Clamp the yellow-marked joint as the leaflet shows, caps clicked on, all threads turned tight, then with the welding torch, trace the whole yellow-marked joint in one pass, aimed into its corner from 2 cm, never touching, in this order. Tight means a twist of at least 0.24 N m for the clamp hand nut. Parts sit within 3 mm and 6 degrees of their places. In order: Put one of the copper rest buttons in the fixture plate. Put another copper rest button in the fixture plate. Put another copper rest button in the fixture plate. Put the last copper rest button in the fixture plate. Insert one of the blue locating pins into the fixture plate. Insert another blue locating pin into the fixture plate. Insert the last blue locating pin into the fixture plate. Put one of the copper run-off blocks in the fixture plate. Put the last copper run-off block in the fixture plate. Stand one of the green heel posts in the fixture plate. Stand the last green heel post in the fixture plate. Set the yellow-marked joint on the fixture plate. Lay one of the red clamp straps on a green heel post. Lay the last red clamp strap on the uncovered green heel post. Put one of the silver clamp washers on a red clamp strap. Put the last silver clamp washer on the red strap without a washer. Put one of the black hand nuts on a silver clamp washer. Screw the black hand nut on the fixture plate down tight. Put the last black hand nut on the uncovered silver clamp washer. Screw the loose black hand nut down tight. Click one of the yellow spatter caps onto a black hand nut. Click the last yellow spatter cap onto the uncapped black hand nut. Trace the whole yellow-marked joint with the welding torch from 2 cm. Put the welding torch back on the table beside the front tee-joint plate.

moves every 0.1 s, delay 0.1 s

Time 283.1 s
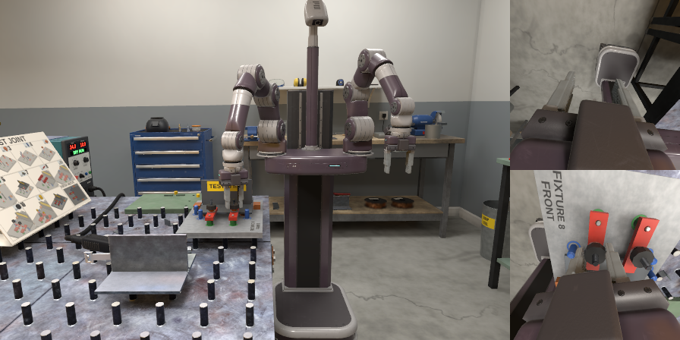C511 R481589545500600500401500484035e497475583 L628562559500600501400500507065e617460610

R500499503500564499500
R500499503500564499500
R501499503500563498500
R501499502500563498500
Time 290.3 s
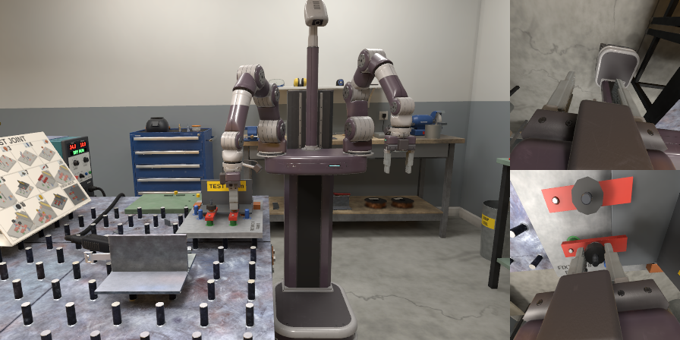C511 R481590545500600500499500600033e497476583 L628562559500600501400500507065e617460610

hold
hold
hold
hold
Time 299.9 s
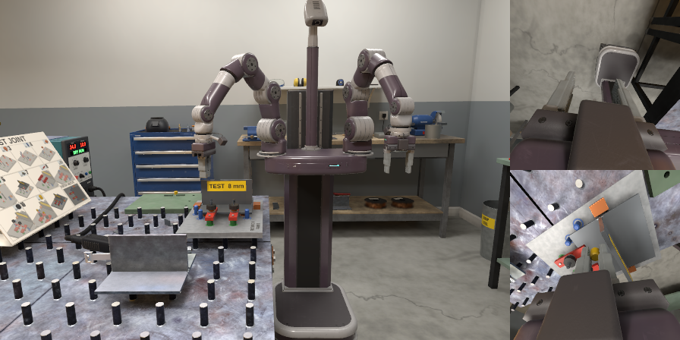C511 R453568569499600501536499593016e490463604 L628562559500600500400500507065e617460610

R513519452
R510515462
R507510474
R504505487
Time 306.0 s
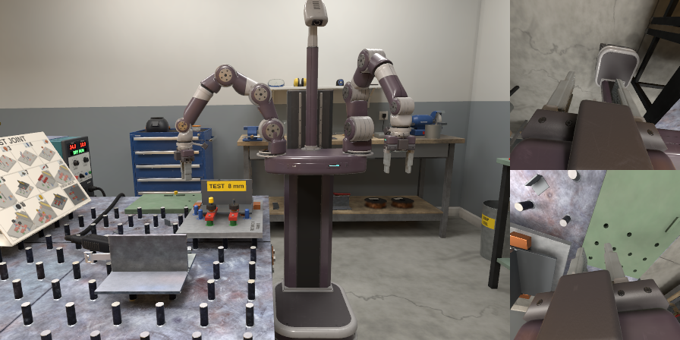C511 R424581625501600499448501585032e469472628 L628562559500600500400500507065e617460610

R478517549501484501500
R478518549502484501500
R478518549502484501500
R478518549501484501500
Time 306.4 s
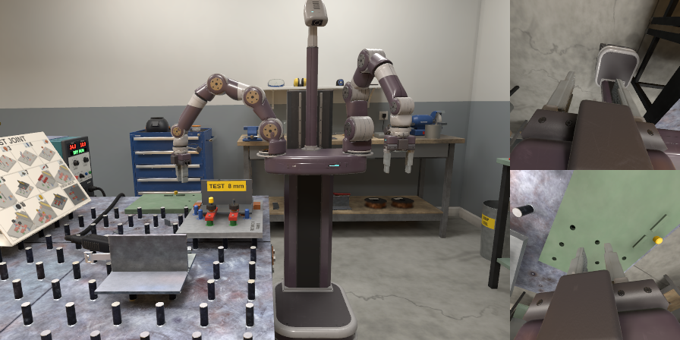C511 R415589644501600499430501571032e461480638 L628562559500600500400500507065e617460610

R478517549501484501500
R478517548501484501500
R479516546501484501500
R481515543501486501500
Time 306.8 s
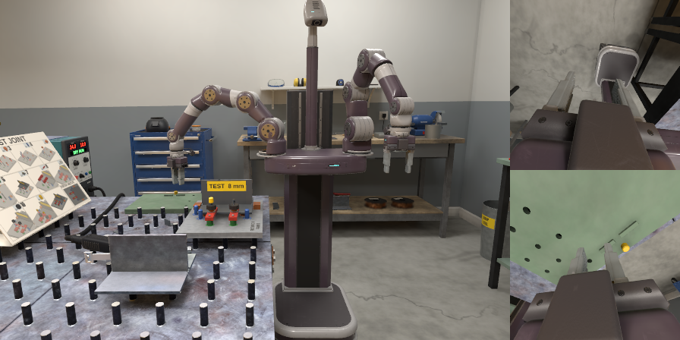C511 R406596664501600499415501553032e454491650 L628562559500600500400500507065e617460610

R485512534501489501500
R490509523501492501500
R495504512
hold
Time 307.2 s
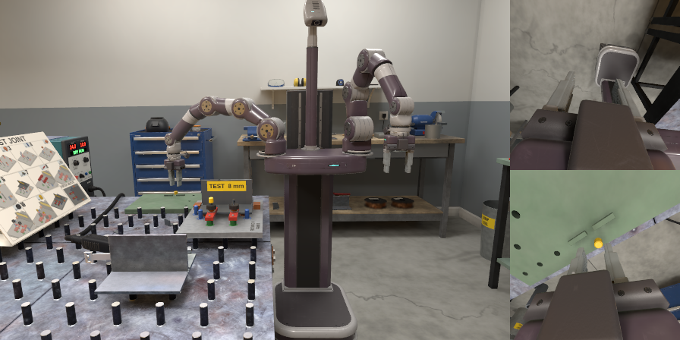C511 R399601678501600499408501538032e450502658 L628562559500600500400500507065e617460610

hold
hold
hold
hold
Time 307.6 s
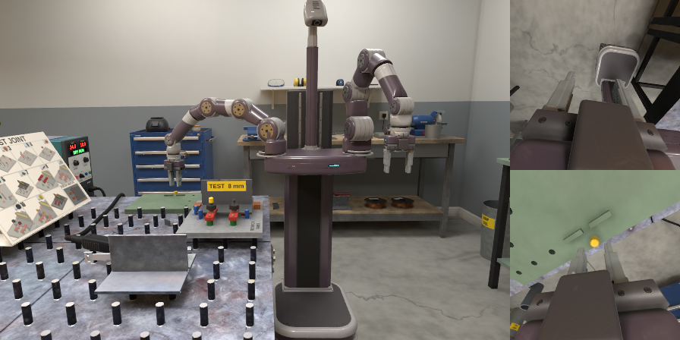C511 R399602680500600500407500538032e450503658 L628562559500600500400500507065e617460610

R501499498
hold
hold
hold
R500506499
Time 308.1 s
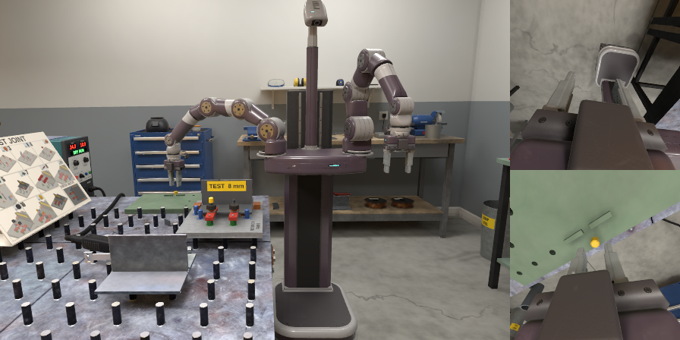C511 R399602679500600500407500538032e450503658 L628562559500600500400500507065e617460610

R500513499500499500500
R501517499
R501517499
R501515499
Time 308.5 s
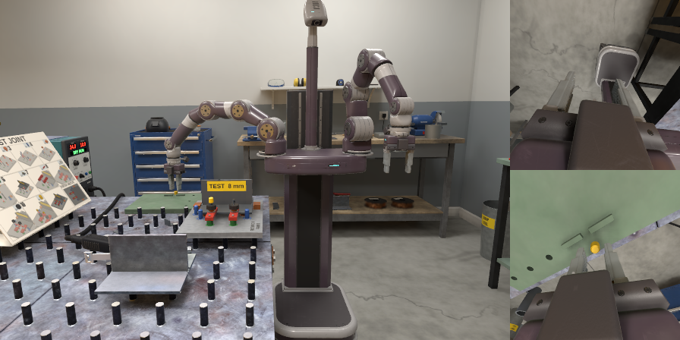C511 R399607679501600500407501537032e449506658 L628562559500600500400500507065e617460610

R501512499
R500506500
hold
hold
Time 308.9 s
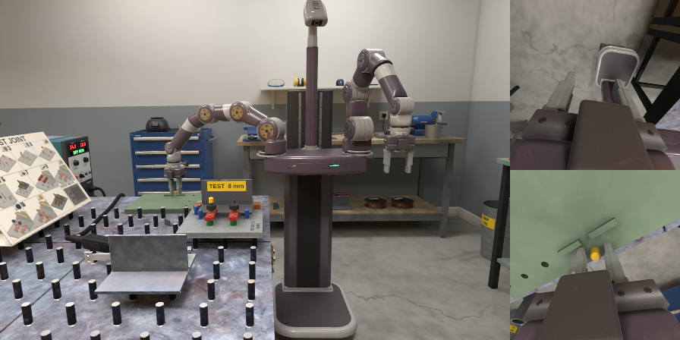C511 R398612679500600500407501537032e448511659 L628562559500600500400500507065e617460610

R501499499500500501476
hold
hold
hold
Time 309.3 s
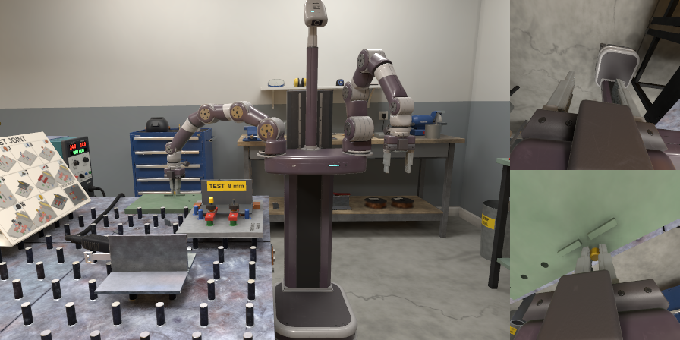C511 R398612679500600500407500537016e448510659 L628562559500600500400500507065e617460610

R501497500
R502490499
R503483496
R507479489
R512479482
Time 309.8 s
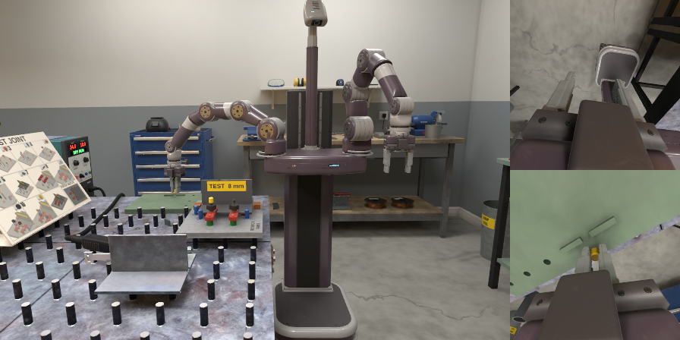C511 R399609678499600500407499537016e449507658 L628562559500600500400500507065e617460610

R518480470500500499500
R524481461
R527480455
R529480453
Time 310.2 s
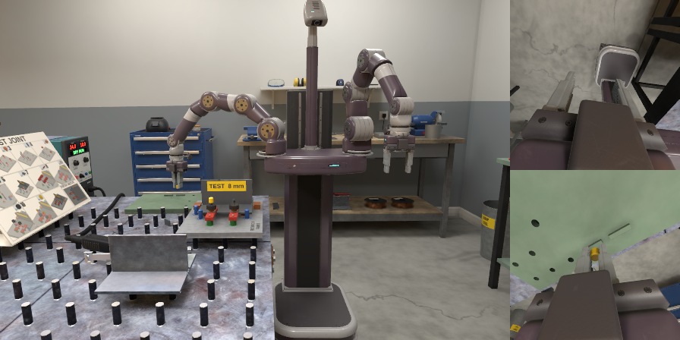C511 R405601667499600501407499537016e453495651 L628562559500600500400500507065e617460610

R530479452
R530479451
R529479451
R530480452
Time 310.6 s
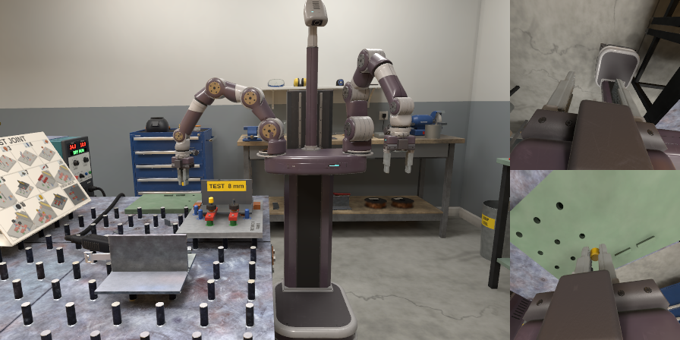C511 R417592648499600501407499537016e461481640 L628562559500600500400500507065e617460610

R530480452
R530480452
R529479452
R530480452
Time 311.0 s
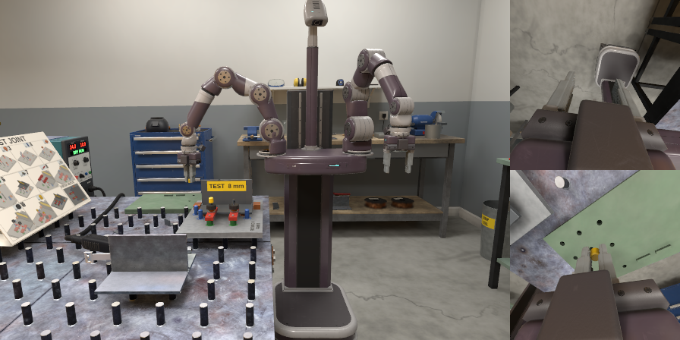C511 R429584628499600501407499537016e471471629 L628562559500600500400500507065e616460610

R530480452
R530480452
R529479452
R529480452
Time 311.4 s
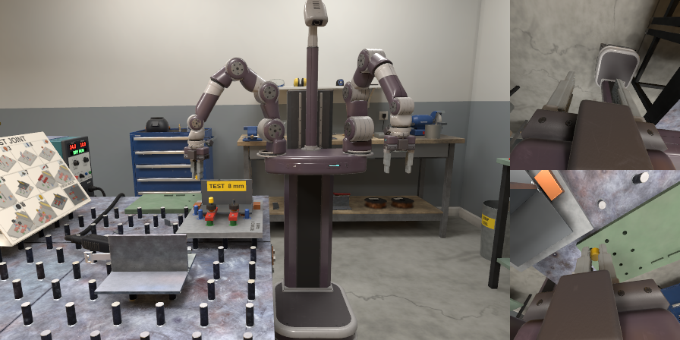C511 R440576609499600502407499537016e482464620 L628562559500600500400500507065e616460610

R530481452
R530483451498500499500
R531487450
R531493450
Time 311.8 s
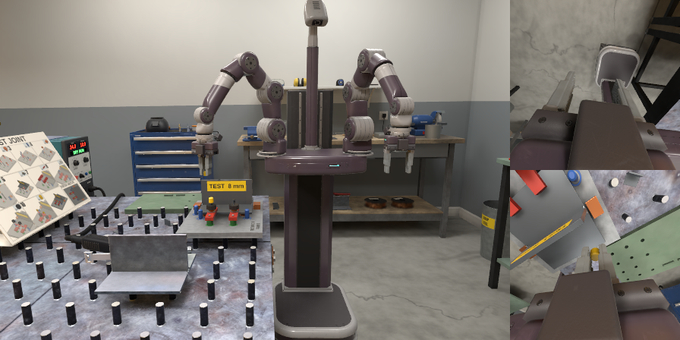C511 R452569589499600501407498537016e492460614 L628562559500600500400500507065e616460610

R531501450
R530508450
R530513450
R530516451
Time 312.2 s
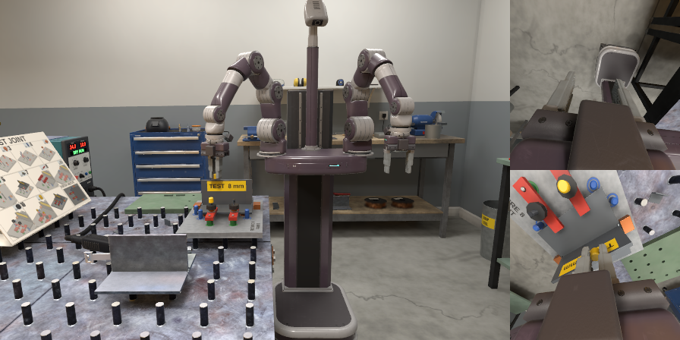C511 R464568569499600501407498537016e496461605 L628562559500600500400500507065e617460610

R529517453
R527516457
R522512466
R516508476
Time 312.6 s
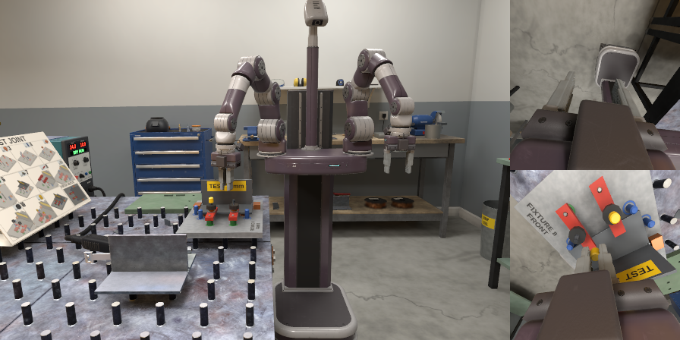C511 R476575550499600501407499537016e498467591 L628562559500600500400500507065e617460610

R508504488
R503501496499500499500
hold
R500499501
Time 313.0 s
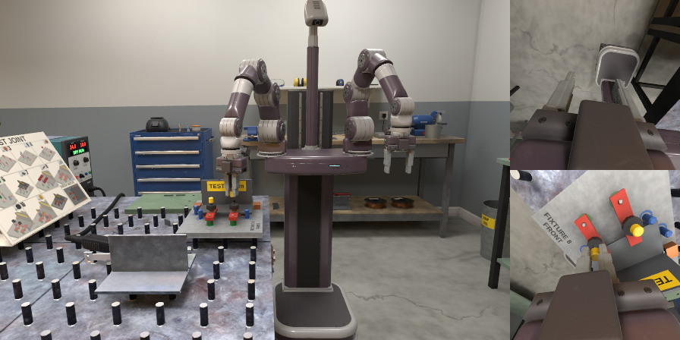C511 R480578543500600500407500537016e499470587 L628562559500600500400500507065e617460610

hold
hold
R500499502
hold
hold
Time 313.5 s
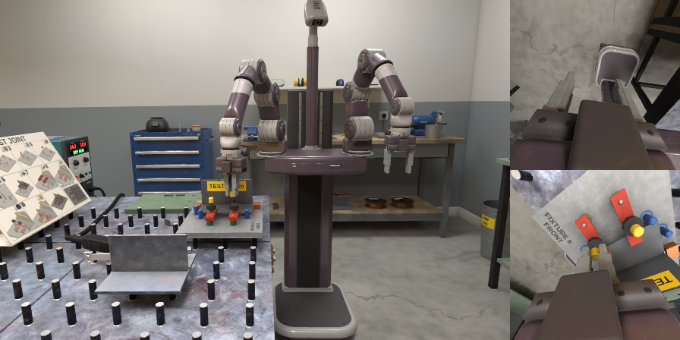C511 R480578543500600500407500537016e499470587 L628562559500600501400500507065e617460610

hold
R502501505
R504503508
R504504507
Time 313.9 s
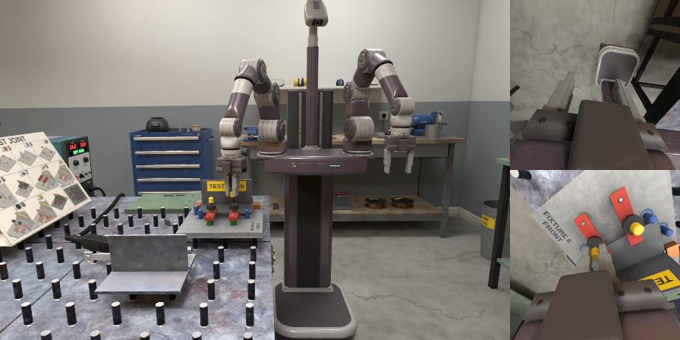C511 R480578544500600500407500537016e499470587 L628562559500600501400500507065e617460610

R502505503501500500500
R500506501
R500506501
R500506501
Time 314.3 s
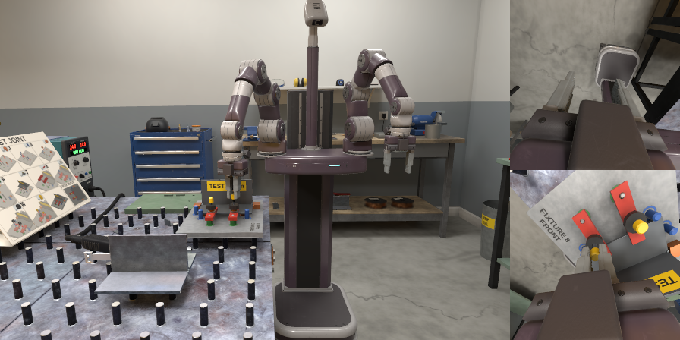C511 R481581545500600501407500537016e499471587 L628562559500600500400500507065e617460610

R500507501
R500506501
R500505501
R500504501
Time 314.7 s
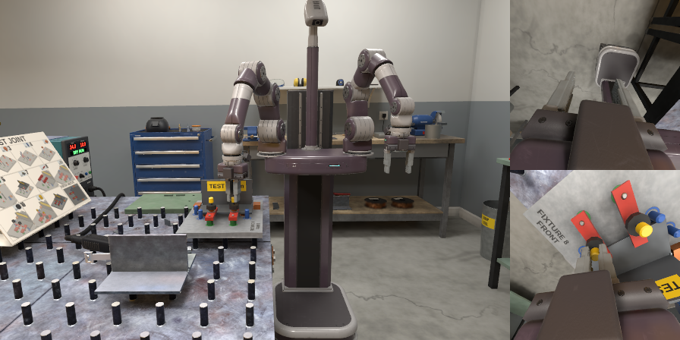C511 R481583545500600501407500537016e498472585 L628562559500600500400500507065e617460610

R500506501
R500504501
R500501502
R500499502
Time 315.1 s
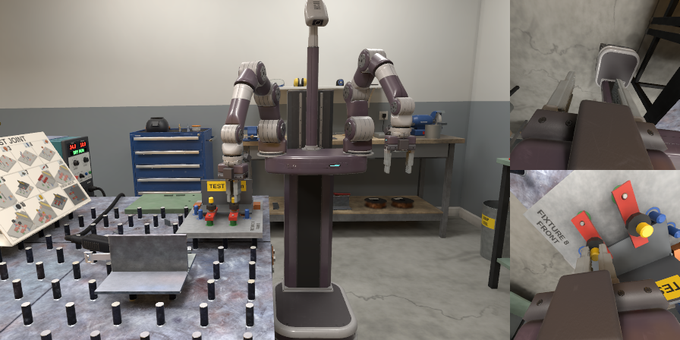C511 R481584545500600501407500537016e498473585 L629562559500600500400500507065e617460610

R500498502
R500497502
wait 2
R500499501
hold
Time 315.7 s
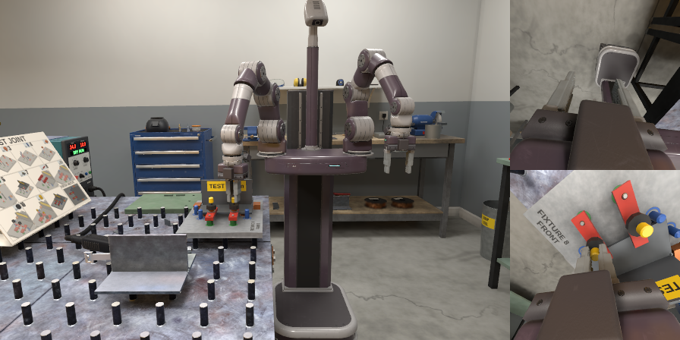C511 R481584545500600501407500537016e498472585 L628562559500600501400500507065e616460610

hold
hold
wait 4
R500499501500500500513
hold
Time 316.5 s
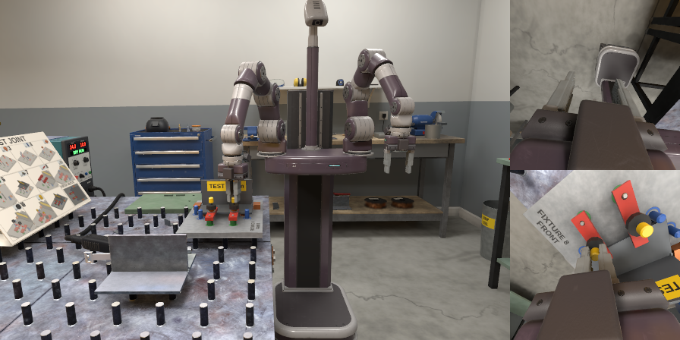C511 R481584545500600501407500537016e498472585 L628562559500600500400500507065e617460610

hold
hold
R500497501
R500487501
R501477502500499500500
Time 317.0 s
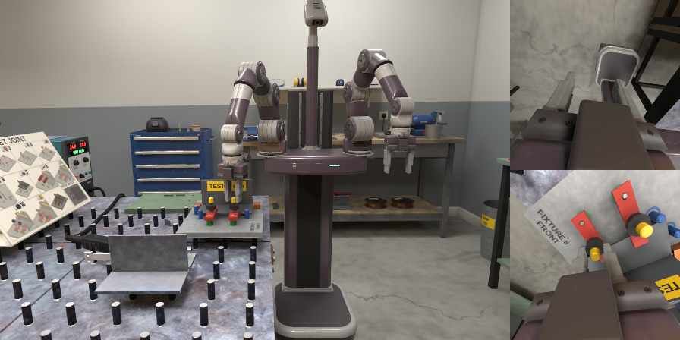C511 R481583545500600501407500537029e498472585 L628562559500600501400500507065e617460610

R502470502
R505470501499497499505
R512478499497491496500
R521487499495485493507
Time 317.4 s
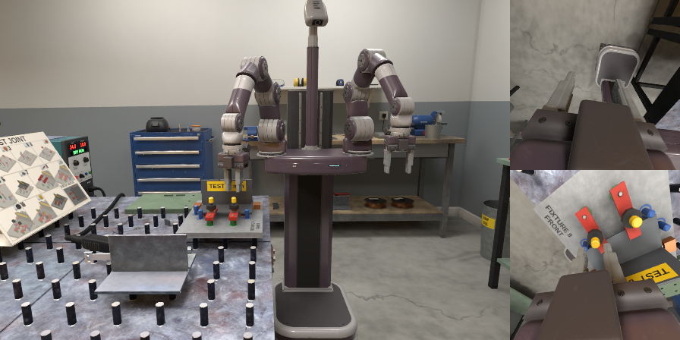C511 R481573545500600500406500535034e501467591 L628562559500600500400500507065e617460610

R531492499493479490500
R537492498490474489508
R540492498488472489500
R541491497487472489507
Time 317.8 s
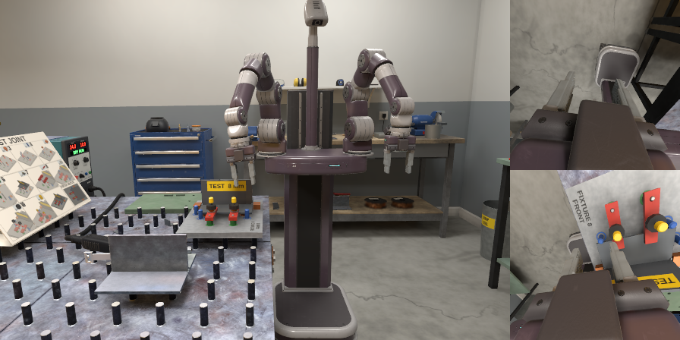C511 R493569544514599492401514507049e504464595 L628562559500600501400500507065e617460610

R541491497485473490500
R541491497484473490507
R541491498482473491500
R540490498481474492508
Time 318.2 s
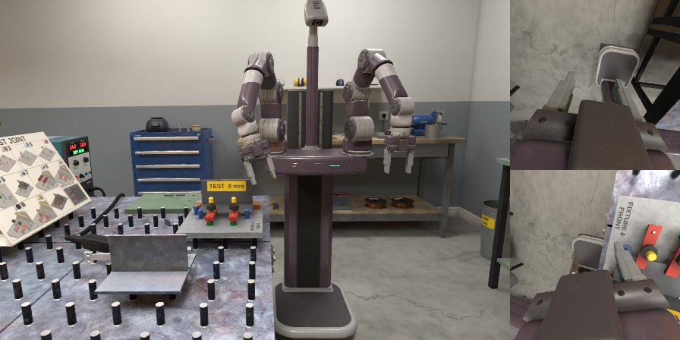C511 R510565543532593482410524465063e507462600 L628562559500600501400500507065e617460610

R540490498479475492500
R540490498479476493506e506502505
R539491498478478494500e505499500 Le500500499
R535491498479480495503e504499498
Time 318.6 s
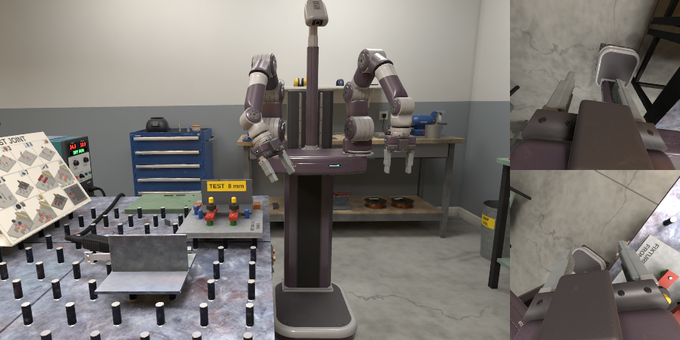C511 R526561542550582472431517430077e510463603 L628562559500600501400500507065e617460610

R527493498483485496500e503502499
R518494499488490498500e503503501
R509497500494495499500e501502501
R503499501498498499500e500501500
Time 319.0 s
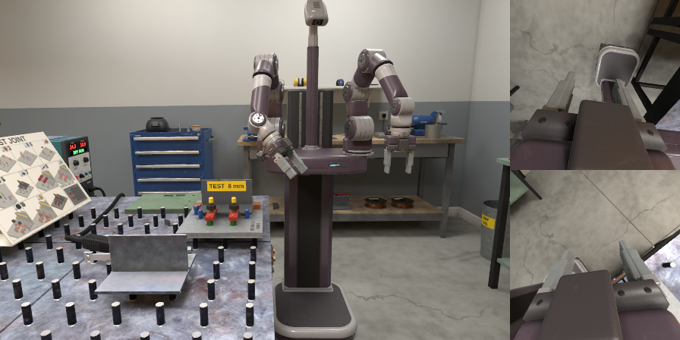C511 R538559540560572465449501414080e512463603 L628562559500600500400500507065e616460610

Re499501499
hold
hold
hold
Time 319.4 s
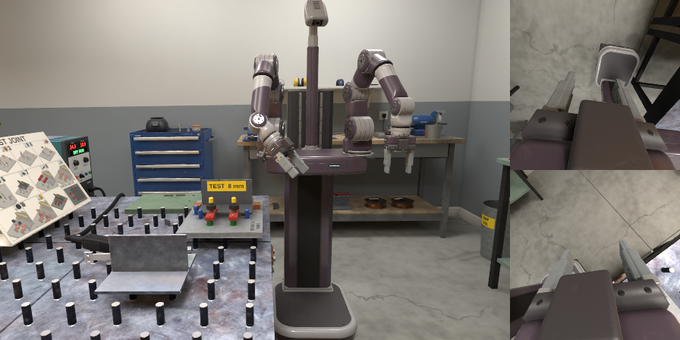C511 R539559540562571465451500413080e512464603 L628562559500600500400500507065e616460610

R500497501 L500497501e500497500
R500491501e500490499 L500491501e500490499
R500483501e500482499 L500483501e500482499
R500476501e500476500 L500476501e500476499
R500471501e501473502 L500471501e500474501
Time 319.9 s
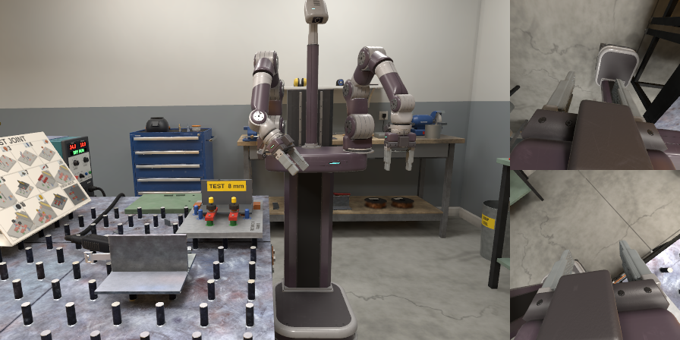C511 R539555540562571465451500413080e512460603 L628558559500600500400500507065e616456610

R500469501e501473504 L500470501e499474503
R500473501e500475502 L500473501e500476502
R500476500e500477500 L500476501e500477500
R500477500e500477499 L500477500e500477499
